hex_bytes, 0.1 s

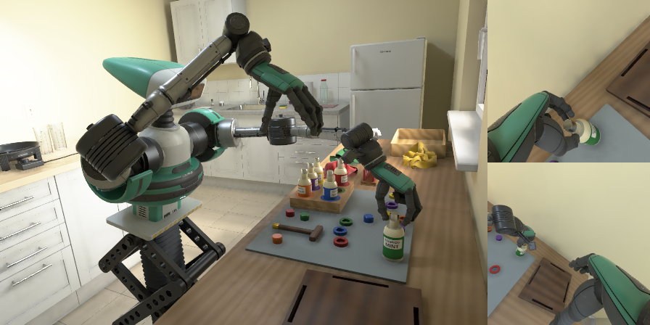R 85 129 694, 0 100 1, 88 1 -47, 96, tips 15 -12 123, 21 106 124, 4 106 125, -13 107 122, -28 104 102. L 345 390 768, 0 100 -1, -78 0 62, 30, tips 15 -24 124, 23 -70 126, 6 -69 125, -10 -40 66, -21 -39 59. Base. Camera 509, -2 27 96, 100 8 0

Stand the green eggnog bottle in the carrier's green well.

800800800800800800000800800800800800800800800800800800800800800800800800800800800800BA88017D58007FD83780A801827801800800800800800800800800800
